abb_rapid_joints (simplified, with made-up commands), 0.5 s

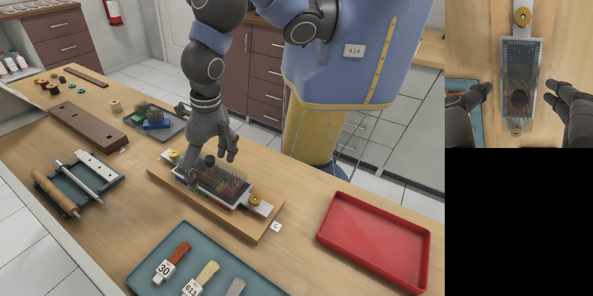R joints -21 128 12 115 -62 26 -11, 620 -534 82, 0 0 -100, -81 58 0, 104, tips 0 -64 176, 15 62 178, -15 62 178. Torso joints 495. Base. Camera 1036 -486 512, -75 -3 -66, -3 100 -1
MoveAbsJ [-21.2,128.4,12.5,115.3,-61.7,25.9,-10.9], v10, fine, tool0;
g_MoveTo 103.6;
Set_thumb [0.0,-63.7,176.3];
Set_index [15.2,62.4,178.0];
Set_middle [-15.2,62.4,178.0];
Set_torso [495.2];
Set_base [0.0,0.0,0.0];

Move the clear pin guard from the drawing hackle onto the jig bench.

MoveAbsJ [-21.3,128.4,12.5,115.2,-61.7,25.9,-11.0], v10, fine, tool0;
g_MoveTo 76.2;
Set_thumb [0.0,-50.7,176.3];
Set_index [15.2,46.6,178.0];
Set_middle [-15.2,46.6,178.0];
Set_base [0.0,0.1,0.0];
